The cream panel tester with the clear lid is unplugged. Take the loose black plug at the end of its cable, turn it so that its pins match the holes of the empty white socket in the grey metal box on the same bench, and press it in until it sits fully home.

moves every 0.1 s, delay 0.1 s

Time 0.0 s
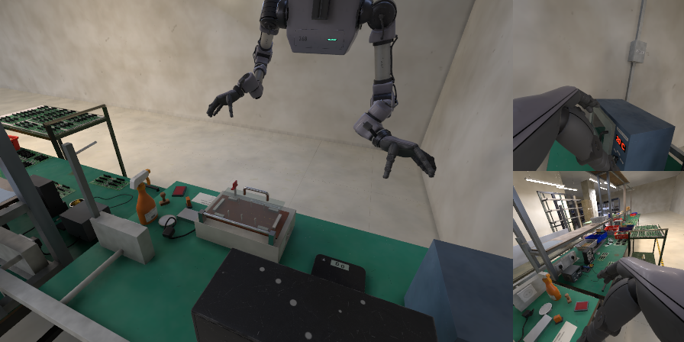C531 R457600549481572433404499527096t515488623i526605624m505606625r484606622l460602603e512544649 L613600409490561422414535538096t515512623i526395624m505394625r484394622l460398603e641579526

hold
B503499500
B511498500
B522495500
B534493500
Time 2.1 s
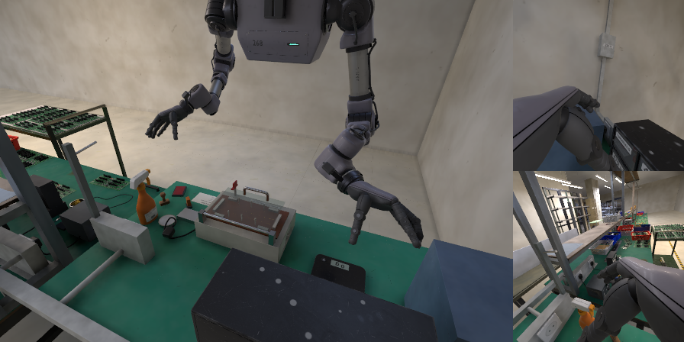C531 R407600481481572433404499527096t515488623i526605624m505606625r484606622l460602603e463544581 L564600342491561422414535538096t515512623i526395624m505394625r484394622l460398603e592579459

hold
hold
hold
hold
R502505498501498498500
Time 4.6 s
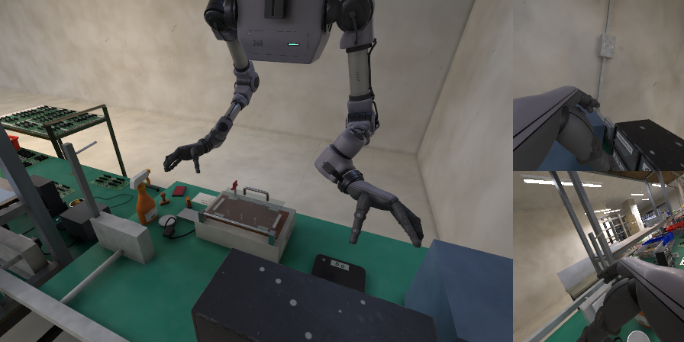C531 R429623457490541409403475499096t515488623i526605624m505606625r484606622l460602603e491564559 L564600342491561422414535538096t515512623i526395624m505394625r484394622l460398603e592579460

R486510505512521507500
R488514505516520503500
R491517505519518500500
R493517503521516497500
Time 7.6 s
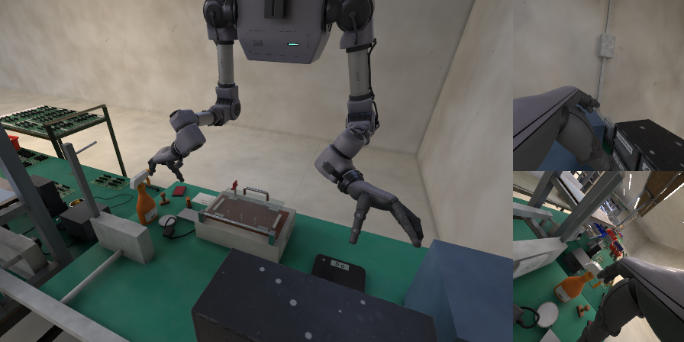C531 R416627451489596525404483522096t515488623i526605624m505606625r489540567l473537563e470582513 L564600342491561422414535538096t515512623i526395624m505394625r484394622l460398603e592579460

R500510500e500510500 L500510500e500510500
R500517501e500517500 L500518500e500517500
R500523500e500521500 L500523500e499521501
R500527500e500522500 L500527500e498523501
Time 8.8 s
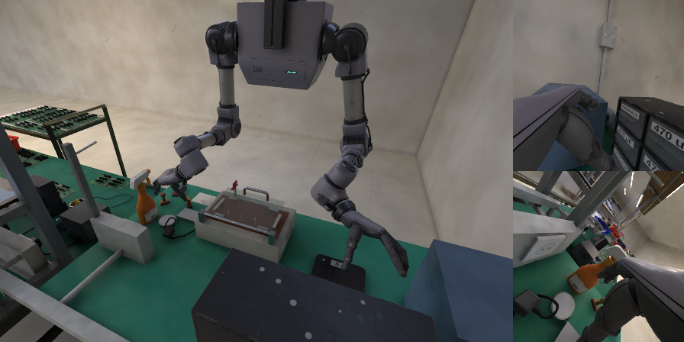C531 R416652451489596525404483522096t515488623i526605624m505606625r489540566l473538560e470606513 L564624342491561422414535538096t515512623i526395624m505394625r484394622l460398603e591604460

R500519500e500521500 L500520500e501521500
R500514500e500521500 L500514500e502520499
R500507500e500513500 L500507500e502512499
R500502500
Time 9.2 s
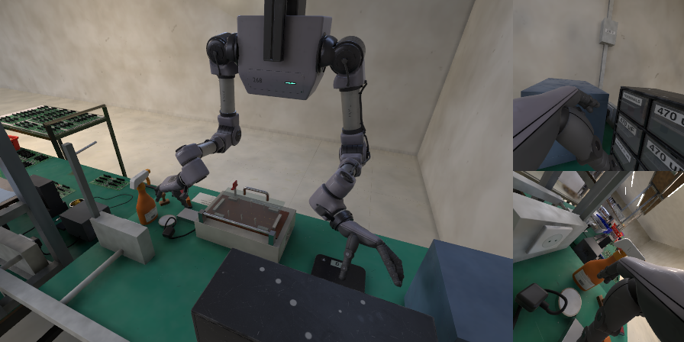C531 R416659451489596525404483522096t515488623i526605624m505606625r489540566l473538560e470614514 L564631342491561422414535538096t515512623i526395624m505394625r484394622l460398603e592611460

hold
hold
hold
R500501496501500500500t500501500i500499500m500499500
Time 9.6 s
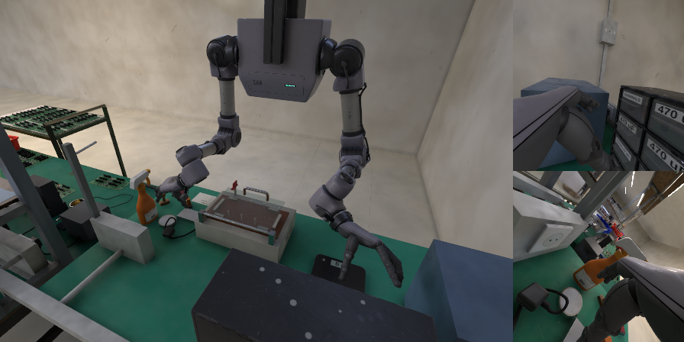C531 R416659451489596525404483522096t515488623i526605624m505606625r489540566l473538560e470614514 L564631342491561422414535538096t515512623i526395624m505394625r484394622l460398603e592611460

R499503492502500500500t500504501i500496501m500495500 L500500500
R499505485504501500500t500507501i499493501m500492500
R498507479505503499500t500510501i499491501m500490500
R498510471503505496500t500511501i499490500m500489500
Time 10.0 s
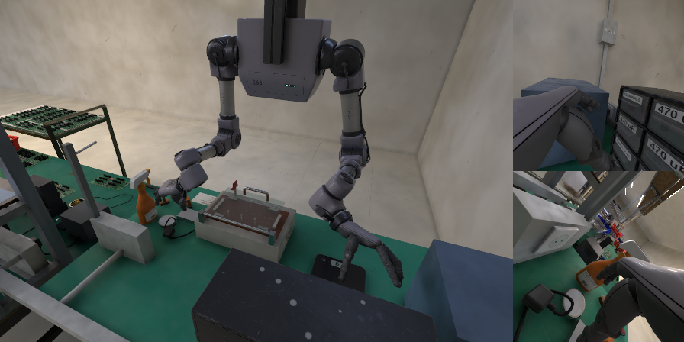C531 R416660447490595529404483522092t515493624i525600626m505600625r489540566l473538560e470614509 L564631343491561422414535538096t515512623i526395624m505394625r484394622l460398603e592611460

R497512467501506493500t500511500i499490500m500489500
R496511470500506491500t500511500i499490500m500489500
R497508475499505491500t500505500i500498500m500497500
R498505484499503493500t501523499i499489500m500489499r500501498l500500498
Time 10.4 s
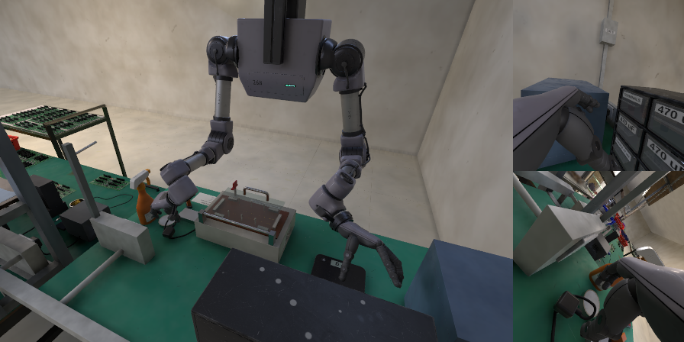C531 R415665433503595531405493531065t515507624i524587626m505587625r489540566l473538560e461611490 L564631342491561422414535538096t515512623i526395624m505394625r484394622l460398603e592611460

R499503491499501496500t500502500i500499500m500498500r500501500l500500499
R500501496t499500500i500497500m500498500
R500501498t499493500i500501500m500501501r500500501l500500501
R500500499500500499500t500496500m500501500
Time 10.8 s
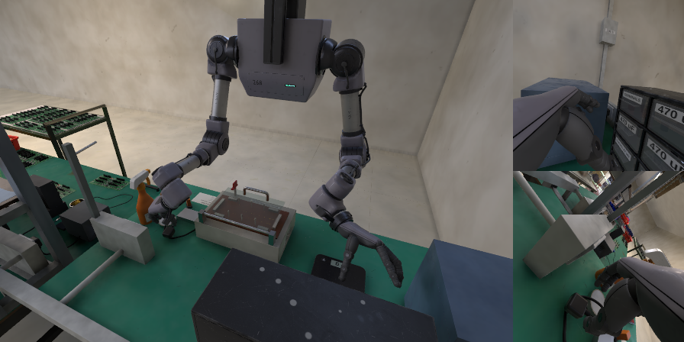C531 R415666430507595530405497532057t515512625i524584626m505583625r489541566l473538559e459610488 L564631342491561422414535538096t515512623i526395624m505394625r484394622l460398603e592611460

Rt500499500r500499500
hold
hold
R500504499502500500500t500501500i500499500m500498500
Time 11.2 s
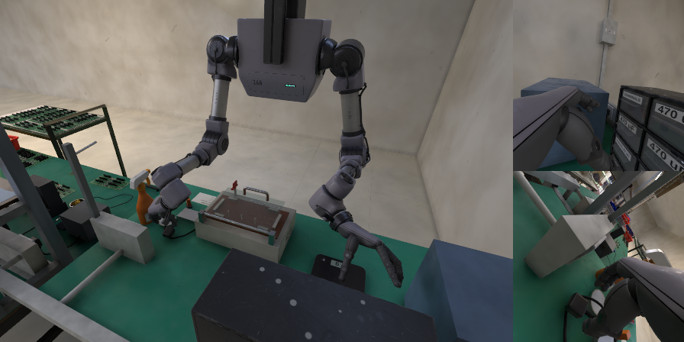C531 R415666430508595530405498532058t515510625i524583626m505584625r489540566l473538560e458610487 L564631342491561422414535538096t515512623i526395624m505394625r484394622l460398603e592611460

R500509499505500499500i500500499m500499500
R500515497508500497500t501512499i500495499m500495499r500500499l500500499
R499519497510500496500t500501500i500499500m500499500r500501500l500499500
R499520498510500497500t500502500i500498500m500498500
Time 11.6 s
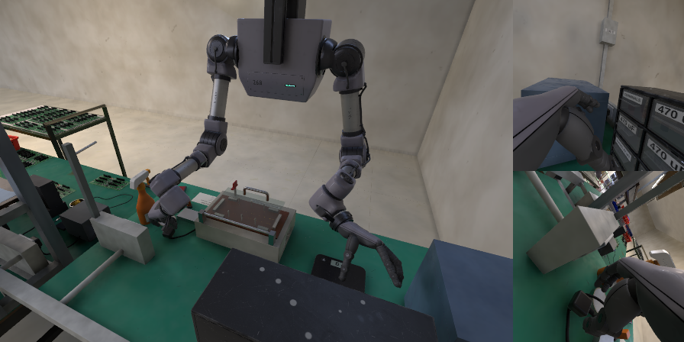C531 R415670430510592538405498531050t515516624i524581625m505581625r489540566l473538559e457609483 L564631342491561422414535538096t515512623i526395624m505394625r484394622l460398603e592611460

R499518499508500497500t499497500r500500501l500500501
R500515499506500498500t500499500i500499500
R500511499505500498500
hold
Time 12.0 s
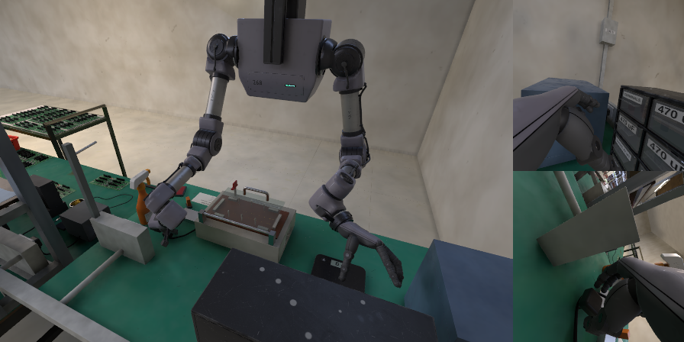C531 R414677430514586549405497531051t515514624i523580625m505580625r489540566l473538560e453604474 L564631342491561422414535538096t515512623i526395624m505394625r484394622l460398603e592611460

R500502500
hold
hold
Rt500502500i500498500m500499500
Rt500505500i500495500m500495500
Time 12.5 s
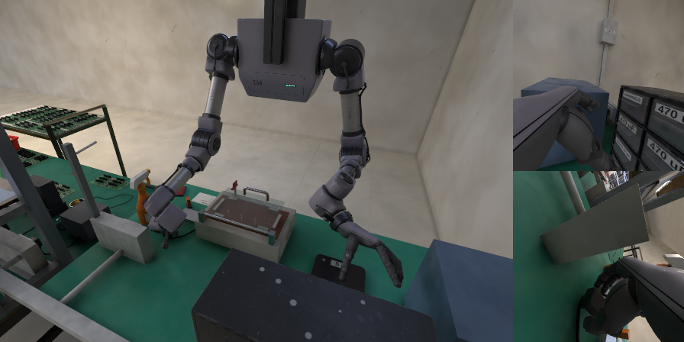C531 R415678430515586550405498531051t515514625i523580625m505580625r489540567l473538560e452603471 L564631342491561422414535538096t515512623i526395624m505394625r484394622l460398603e592611460

hold
Rt500504500i500495500m500495500
Rt500504500i500495500m500495500
Rt500504500i500495500
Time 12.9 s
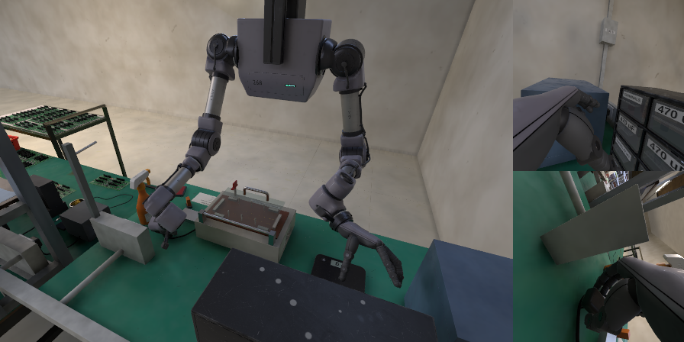C531 R415678430515586550405498531041t515519625i523574625m505575625r489540567l473538560e452603471 L564631342491561422414535538096t515512623i526395624m505394625r484394622l460398603e592611460

Rt500504500i500495500m500496500
Rt500504500i500495500m500495500
Rt500500499i500499500
Rt500509498i500496499m500497499r500500499l500500499
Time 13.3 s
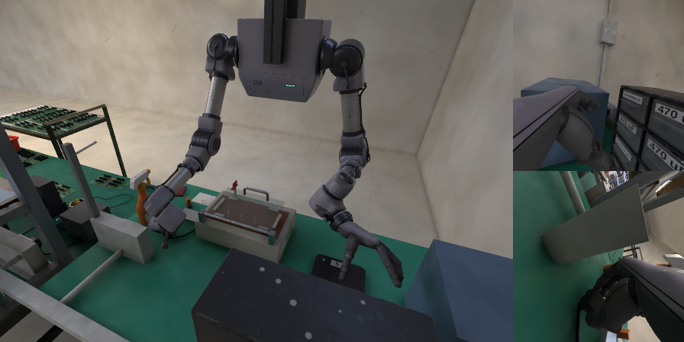C531 R414678430514586550405498531034t515522625i523570626m505570625r489540567l473538560e452603471 L564631342491561422414535538096t515512623i526395624m505394625r484394622l460398603e592611460

Rt502529491i499486496m500489496r500500497l500500498
Rt505546480i498477492m500480491l500500497
Rt507549475i498474490m500476489r500500497
Rt507548475i498473489m500475488r500500497l500500498
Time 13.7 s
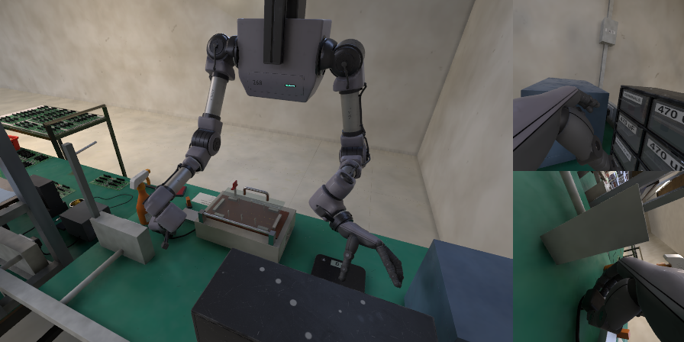C531 R415678430515586550405498531030t514525624i522569625m505570625r489540564l473538558e452603471 L564631342491561422414535538096t515512623i526395624m505394625r484394622l460398603e592611460

Rr500500497l500500498
Ri498472489r500500497l500500498
Rr500500497l500500498
R500499500
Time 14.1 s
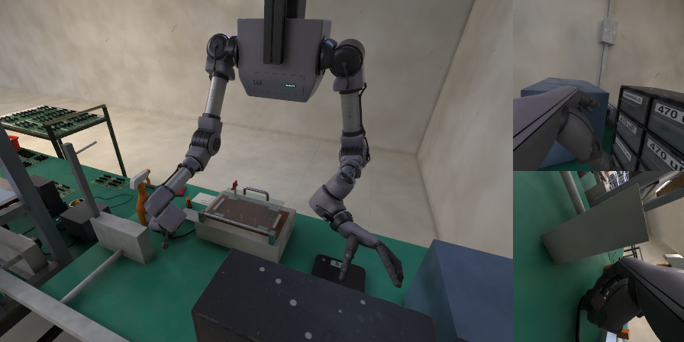C531 R415678430515586550405498531029t514525624i522569625m505570625r489540560l473538555e452603471 L564631342491561422414535538096t515512623i526395624m505394625r484394622l460398603e592611460

R502496501i498473490r500501497l500501498
R505492502499500501500
R509486504497500502500
R510480506493501503500t508548475r500501499l500501498
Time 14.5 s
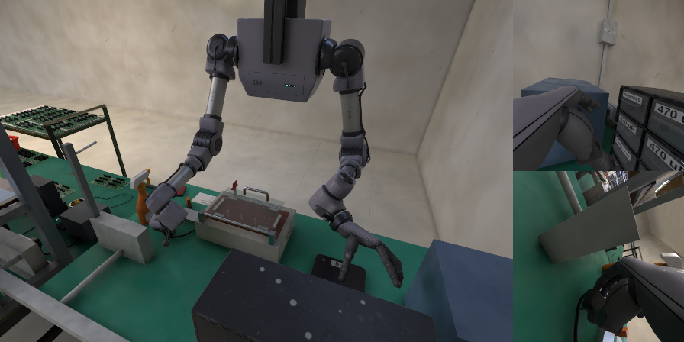C531 R416676430514586549405497531029t514525624i522569625m505570625r488541557l473539553e453604473 L564631342491561422414535538096t515512623i526395624m505394625r484394622l460398603e592611460

R508479507488501504500
R504480508483501506500
R500484508479501508500r500501499l500501499
R497488507477501508500
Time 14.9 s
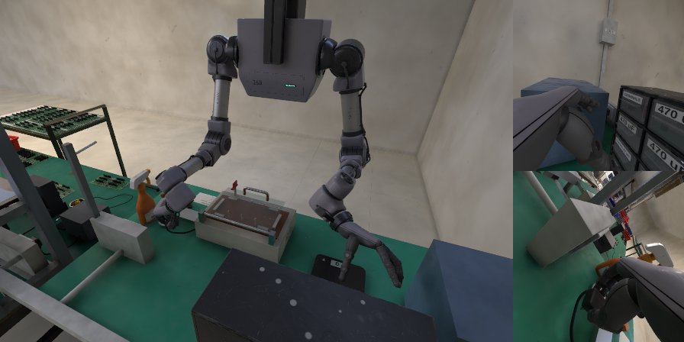C531 R418668432508595530406497533029t514525624i522569625m505570625r488542556l472539552e461610487 L564631342491561422414535538096t515512623i526395624m505394625r484394622l460398603e592611460

R494491505476501509500
R492494504476502509500
R491496504476502508500
R489498504475501508500
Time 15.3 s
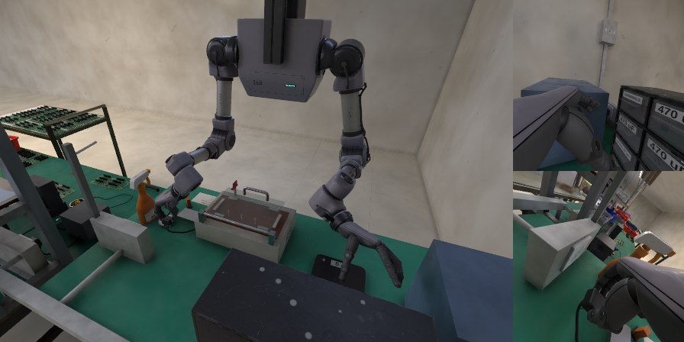C531 R415665433495600496407497536029t514525624i522569625m505570625r488543556l472540551e464614505 L564631342491561422414535538096t515512623i526395624m505394625r484394622l460398603e592611460

R488499503475501509500
R488500502475501509500
R488501502475501508500t509548475i498472489
R486502502475501508500
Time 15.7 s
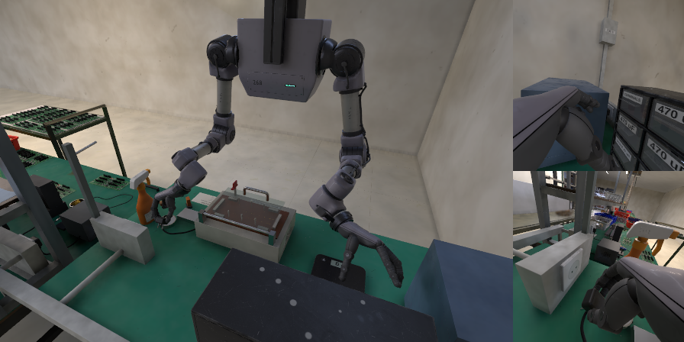C531 R410664433482590461408499538029t514525624i522569625m505570625r488543556l472540551e463613520 L564631342491561422414535538096t515512623i526395624m505394625r484394622l460398603e592611460

R485503502476501508500
R485504502475501508500
R485504501476501508500
R485504500478501508500
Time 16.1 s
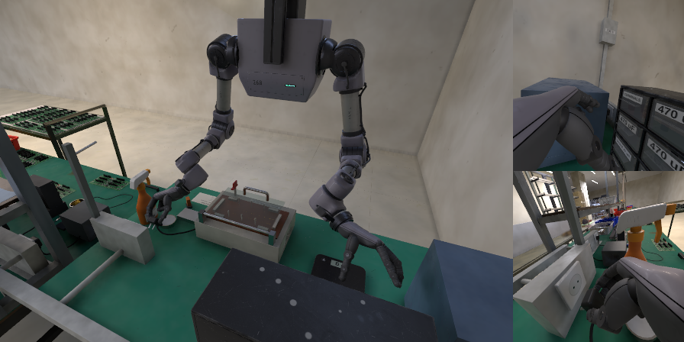C531 R403665433471566430408502539029t515525624i522569625m505569625r488543556l472540551e461611532 L564631342491561422414535538096t515512623i526395624m505394625r484394622l460398603e592611460

R485503499480501507500
R486503499482501505500
R486503500483501505500
R487502499485501505500
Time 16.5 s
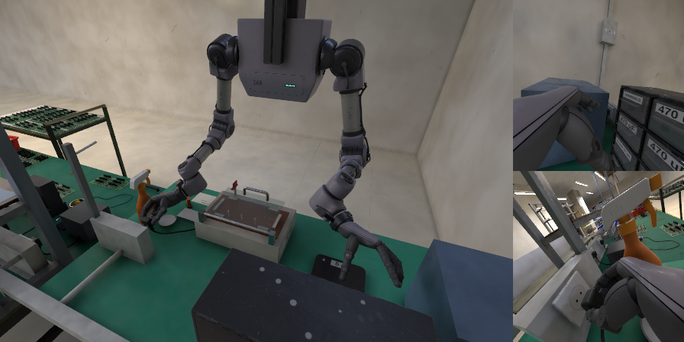C531 R398665432467545417408505539029t516525624i522569625m505569624r488543556l472540551e462611532 L564631342491561422414535538096t515512623i526395624m505394625r484394622l460398603e592611460

R490501499489501504500
R493500499493501502500
R495499499
R496499499498501501500
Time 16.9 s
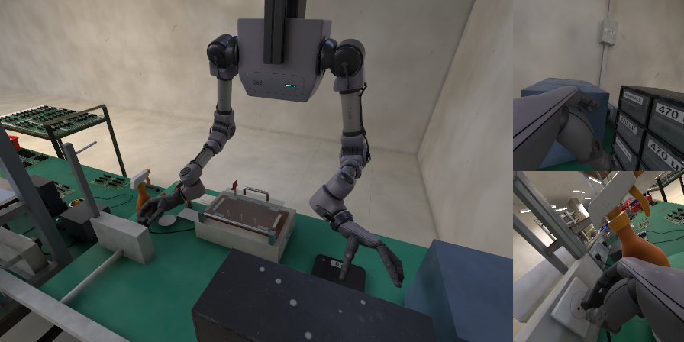C531 R395666432465532412408507539029t517525624i522569625m505568624r488543556l472540551e463611530 L564631342491561422414535538096t515512623i526395624m505394625r484394622l460398603e592611460

hold
R497499499m500478490
hold
hold
R497499499499501503500
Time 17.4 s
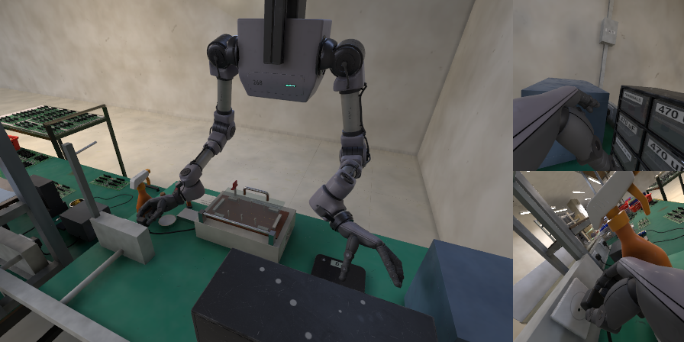C531 R394666432465531411408507539029t517525624i522569625m505568624r488543556l472540551e463611529 L564631342491561422414535538096t515512623i526395624m505394625r484394622l460398603e592611460

R497499499498501505500
R498500498498501507500
R497501497497502509500
R497500497497502508500t504549475m500478491
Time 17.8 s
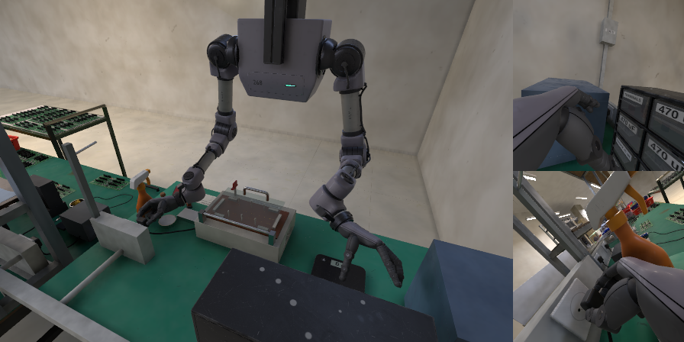C531 R394666431462525411408500539029t518524624i522569625m505568624r488543556l472540551e466612525 L564631343491561422414535538096t515512623i526395624m505394625r484394622l460398603e592611460

R498499497498501506500
hold
hold
R496497499499501502500
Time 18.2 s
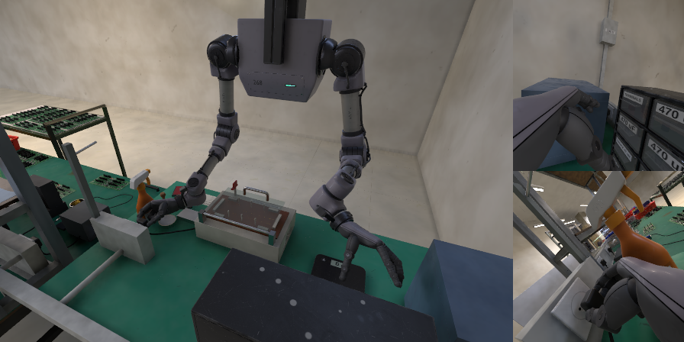C531 R394667431461522411408497539029t517524624i522569625m505568624r488543556l472540551e467613523 L564631342491561422414535538096t515512623i526395624m505394625r484394622l460398603e592611460

hold
hold
hold
hold
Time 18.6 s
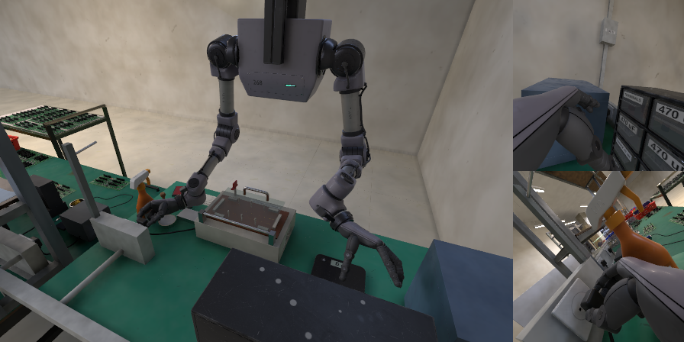C531 R394667431461522411408496539029t517524624i522569625m505568624r488543556l472540551e468613523 L564631342491561422414535538096t515512623i526395624m505394625r484394622l460398603e592611460

hold
R496499499499501502500
R495499497498501503500
R495498496
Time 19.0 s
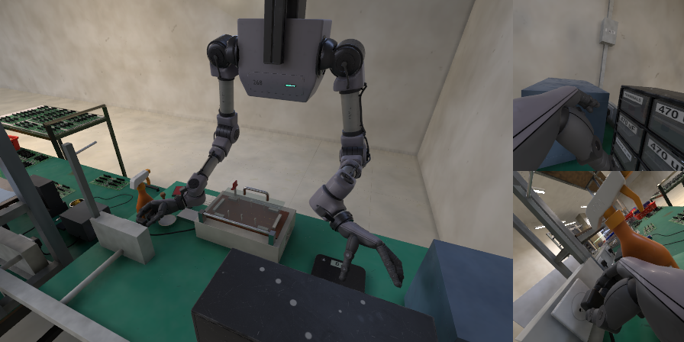C531 R394667431461520410408496539029t516524624i522569625m505568624r488543556l472540551e468613521 L564631342491561422414535538096t515512623i526395624m505394625r484394622l460398603e592611460

R495497495
R495498495
R495498495t504549474
R495498496
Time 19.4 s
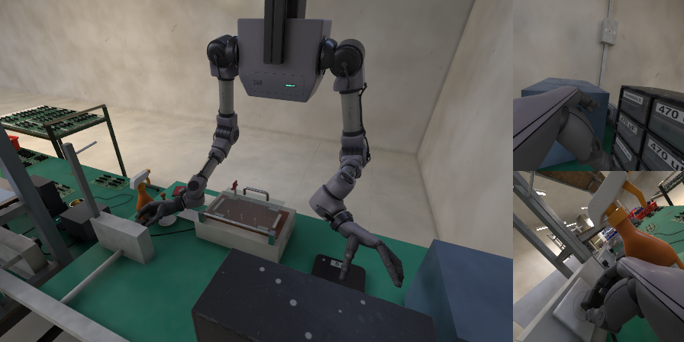C531 R393667429461520410408496539029t516524624i522569625m505568624r488543556l472540551e467613519 L564631342491561422414535538096t515512623i526395624m505394625r484394622l460398603e592611460

hold
hold
R496497498
hold
R495497496
